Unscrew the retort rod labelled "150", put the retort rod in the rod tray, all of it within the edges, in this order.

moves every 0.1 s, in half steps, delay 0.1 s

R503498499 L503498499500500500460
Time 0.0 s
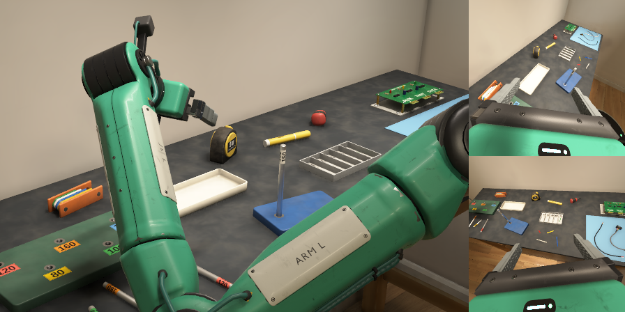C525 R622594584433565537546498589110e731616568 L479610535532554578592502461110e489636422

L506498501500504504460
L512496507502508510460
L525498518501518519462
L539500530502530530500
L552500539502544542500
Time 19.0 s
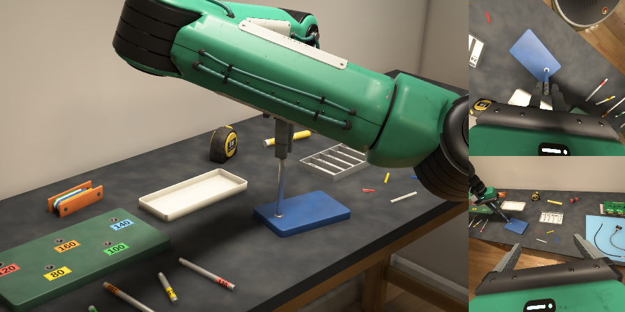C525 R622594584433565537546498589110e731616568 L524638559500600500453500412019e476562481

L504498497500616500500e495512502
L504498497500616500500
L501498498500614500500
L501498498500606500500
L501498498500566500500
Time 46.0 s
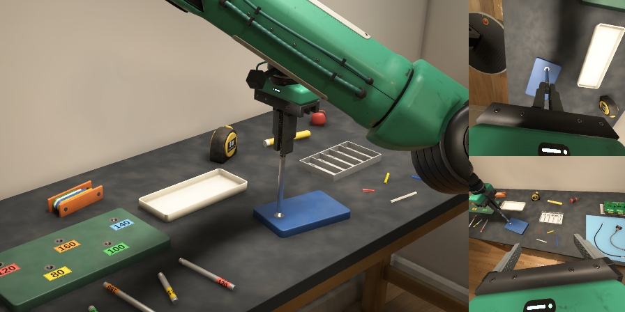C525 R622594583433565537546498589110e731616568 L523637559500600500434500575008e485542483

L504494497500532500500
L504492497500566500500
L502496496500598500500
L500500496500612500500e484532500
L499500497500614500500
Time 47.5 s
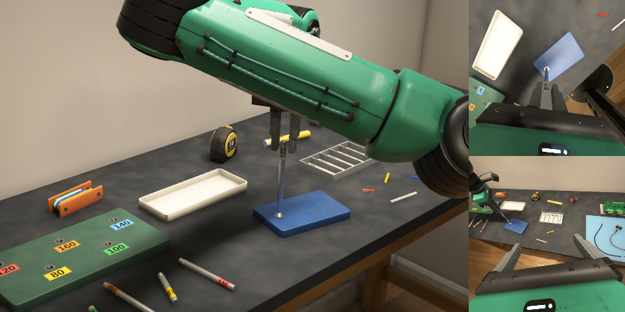C525 R622594583433565537546498589110e731616568 L524636559500600500591500458019e478557481

L502498496500616500500
L502498496500614500500e495516502
L501498498501614498500
L501500498501616498500
L503498499500616500500
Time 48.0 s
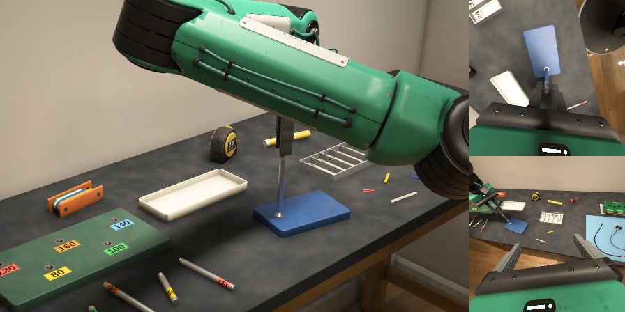C525 R622594583433565537546498589110e731616568 L524637559501600500506500400019e476561481

L504498497500614500500e499510506
L503498499500614500500
L501498498500616500500
L501498498502616501500e498508504
L502498496500614500500
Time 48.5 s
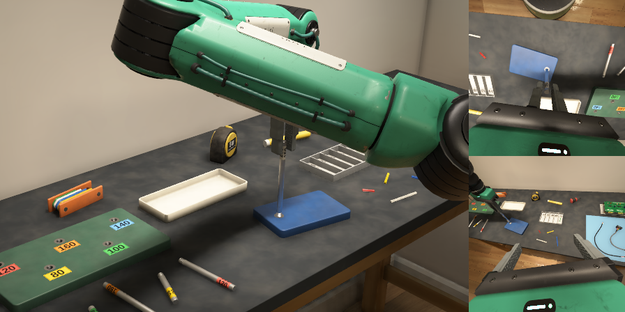C525 R622594584433565537546498589110e731616568 L524637559500600500415500448019e476563481

L502498496500614500500
L503498499500608500500e499508506
L503498499500568500500
L501498498500524500500
hold
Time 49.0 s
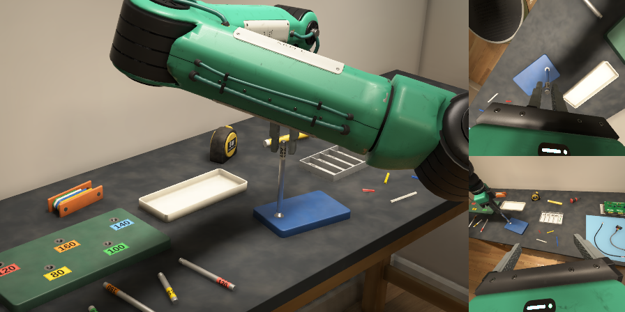C525 R622594584433565537546498589110e731616568 L524637559500600499404501528019e475566481

hold
L503498499500486500480
L503498499500466500500
L501496498502434501500
L502496496500402500500
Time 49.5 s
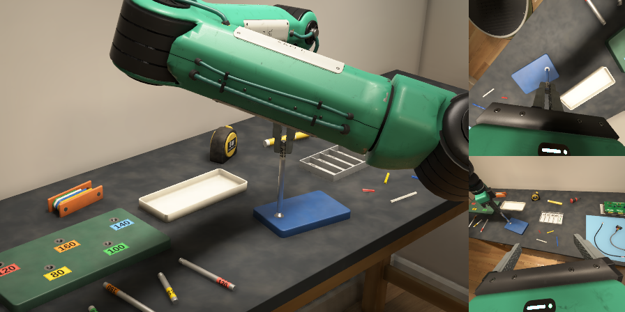C525 R622594584433565537546498589110e731616568 L524637559501600500401501511008e475565481

L504496497500388500500e505492507
L504496497500386500500
L504496497500384500500
L504496497500384500500e503492506
L502496496500386500500
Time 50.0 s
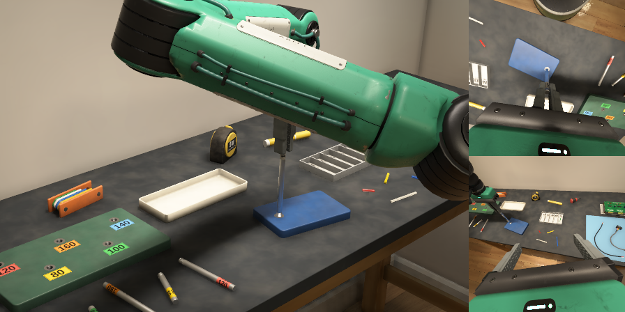C525 R622594584433565537546498589110e731616568 L524637559500600500441500419008e476562481

L502496496500386500500
L503496499500386500500e504488505
L503494499500384500500
L502494496500384500500
L502494496500386500500e506488506
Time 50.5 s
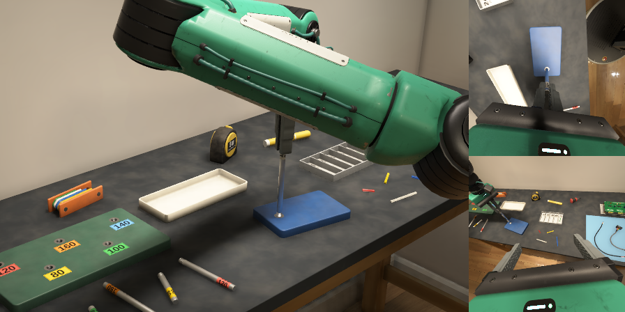C525 R622594584433565537546498589110e731616568 L524637559500600500543500410008e477560481

L504494497500386500500
L503494499500386500500
L503494499500384500500e506484506
L504492497500384500500
L502492496500384500500
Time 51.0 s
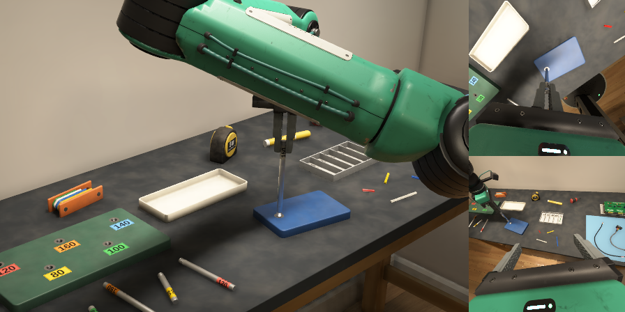C525 R622594584433565537546498589110e731616568 L524637559500600500600500494008e478557481

L502492496500384500500e511480508
L504494497500386500500e510482507
L503498499500386500500
L501498498500384500500e514478512
L501496498500384500500
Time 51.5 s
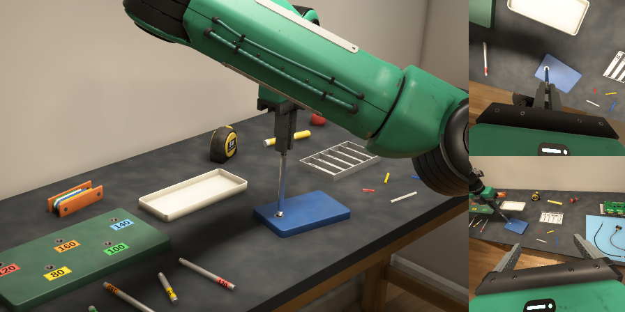C525 R622594583433565537546498589110e731616568 L524636559500600500553500585008e480551481

L501496498500386500500e513476509
L501496498498386499500
L501498498498384499500
L503498499500392500500e518474509
L504496497499434502500
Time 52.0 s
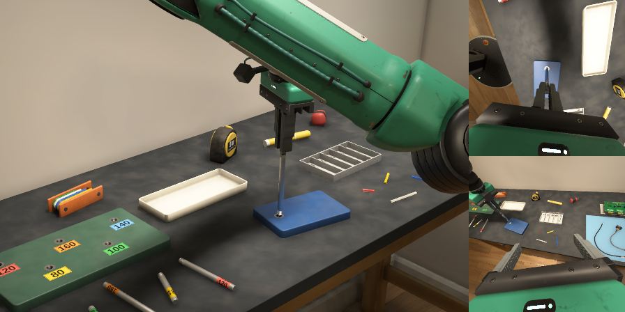C525 R622594584433565537546498589110e731616568 L523636559500600500450501587008e484544482

L502496496500476500500
hold
hold
L501494498
L503486499
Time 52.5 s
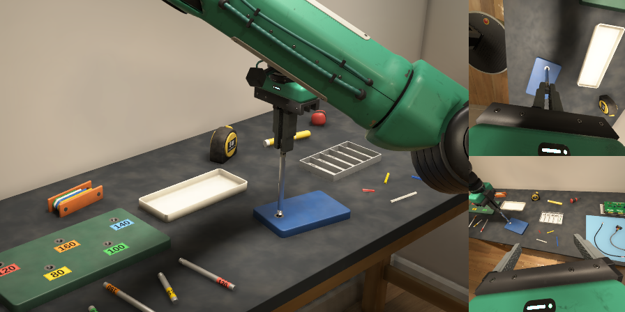C525 R622594583433565537546498589110e731616568 L524636559500600500434500575008e485543482

L501476498500504500500
L496468498503510499500
L489460503506524497500
L481456506512540495500
L470462509516556495500
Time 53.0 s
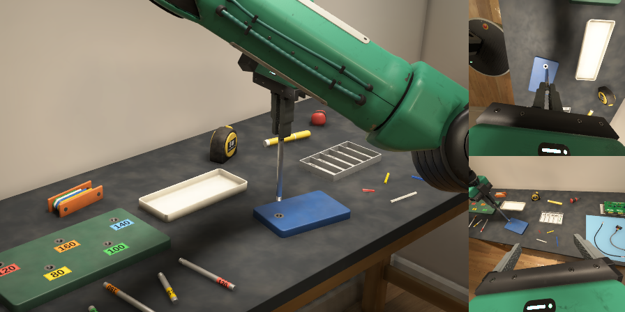C525 R622594584433565537546498589110e731616568 L522628559502600503445499583008e484543478

L465470511519566494500e465562456
L461480513522572496500
L461490513526576498500
L463498514529576502500
L463504514529574504500
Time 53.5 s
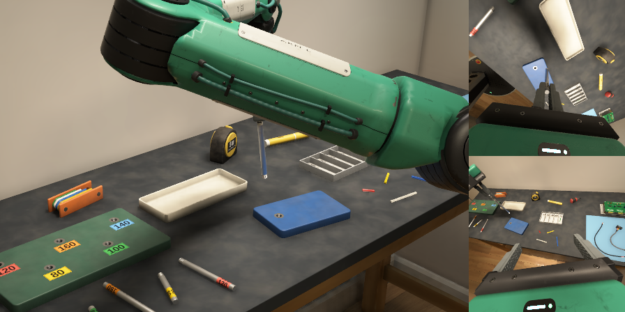C525 R622594584433565536546498589110e731616568 L512623563514597518506481598008e475560466

L461506513533574506500
L461508513536576510500
L463508514537574511500
L464508517538572514500
L464510517539568516500
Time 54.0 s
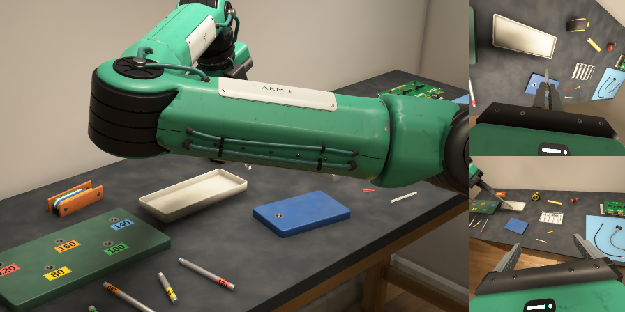C525 R622594583433565537546498589110e731616568 L501625568526590535567457561008e471579457

L463510514541566517500
L465512515543566521500
L465512515544564524500
L466514516546560525500
L466518516546558525500
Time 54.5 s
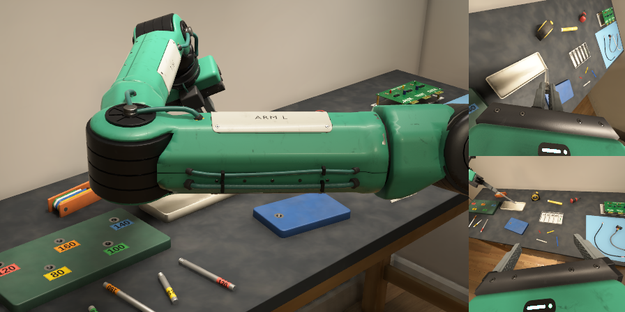C525 R622594583433565537546498589110e731616568 L490629573536579549592462493008e470592453

L469526515543552525500
L472532514541546524500
L478534511534538521500
L483534507527528517500
L489526503518518512500
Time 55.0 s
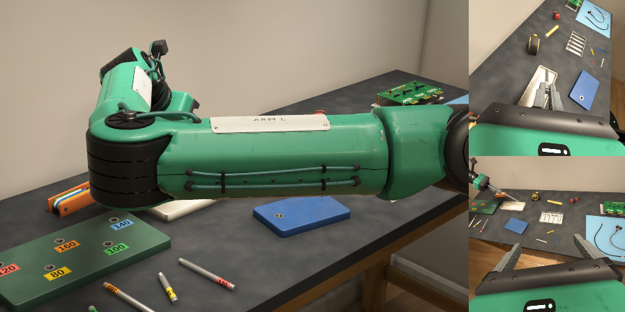C525 R622594584433565537546498589110e731616568 L483638577545568559584492446008e470594452

L495514502511512508500
L500502500507506504500
L502500496
L503498495
hold
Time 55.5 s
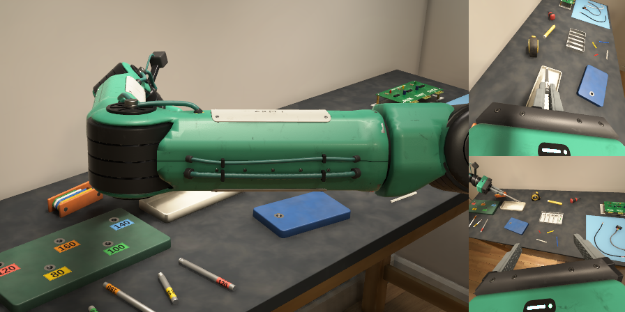C525 R622594584433565537546498589110e731616568 L481641578546565561580500440008e470591453

hold
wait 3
L503494495
hold
L505496496
hold
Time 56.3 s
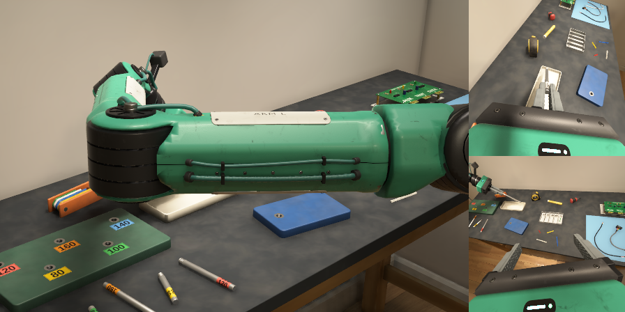C525 R622594584433565537546498589110e731616568 L481641578546565561580500440008e470592453

hold
L504506493500500500505
L506516492500502500500
L507526490
L506530492
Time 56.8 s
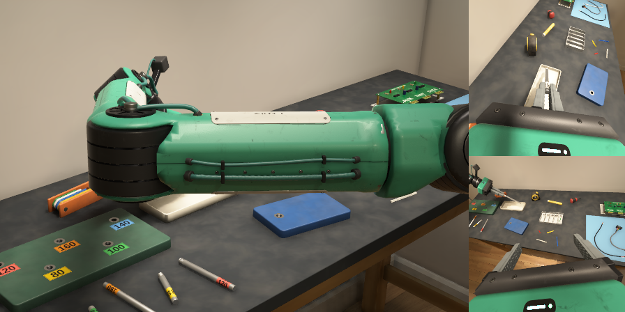C525 R622594583433565537546498589110e731616568 L482644577547565560579500439009e470592453

L503530490
L498528487
L492530482
L489532478
L487540477499500502505
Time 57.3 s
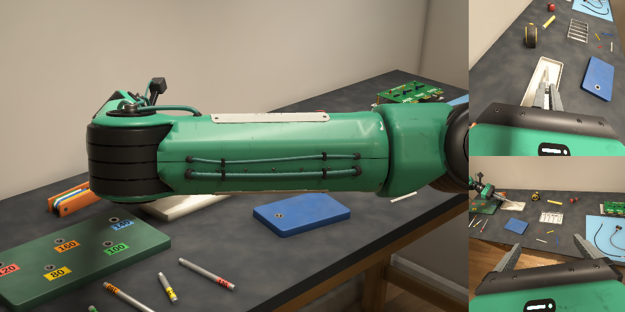C525 R622594583433565537546498589110e731616568 L481653575547565560579500439009e470593453

L489546478
L492544482
L494538486e496468520
L496532486e498472521
L498524490e497478523
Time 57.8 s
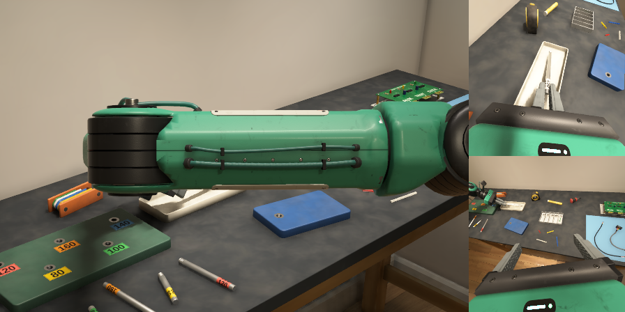C525 R622594584433565537546498589110e731616568 L478665571547565560579500439009e470591454

L501514494e499482520
L500508496
L502502496499500502500
L502498496
hold
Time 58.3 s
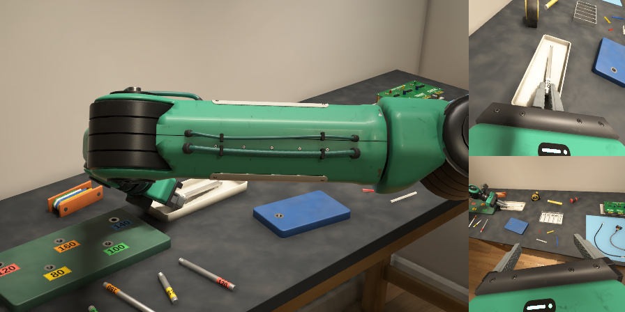C525 R622594584433565537546498589110e731616568 L477669570546565560579500439009e470589457

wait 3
L502500496
L502504496
L502508496
L502508496
L504508497
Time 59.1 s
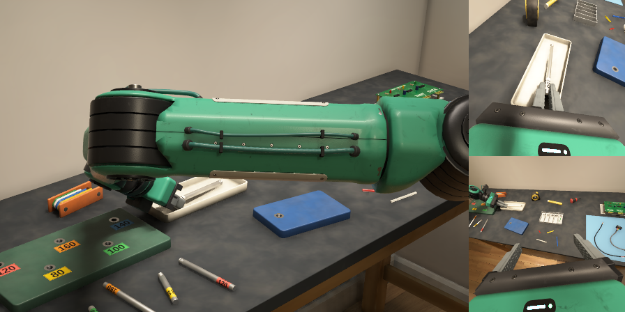C525 R622594583433565537546498589110e731616568 L477670570547565560579500439009e470588458

L502496496
hold
hold
hold
hold
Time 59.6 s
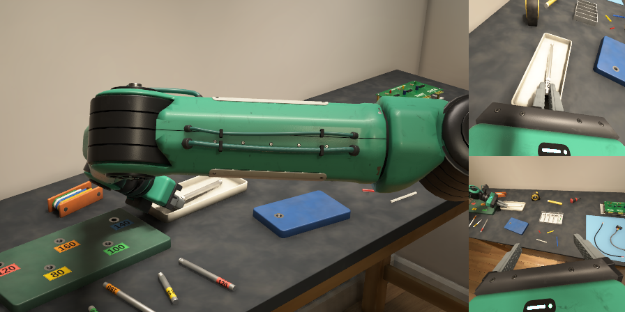C525 R622594584433565536546498589110e731616568 L477670570547565560579500439009e470588458

hold
L504496497500500500520
L504494497
L502486496
L503476495
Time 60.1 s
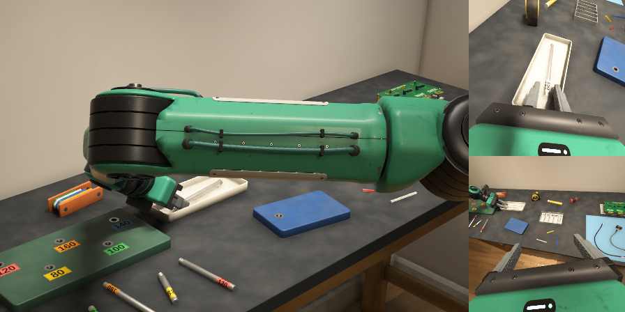C525 R622594584433565537546498589110e731616568 L477670570546565560579500439029e470588458

L498456490500502500500
L495440484e508584438
L487426473
L478420461
L473416461
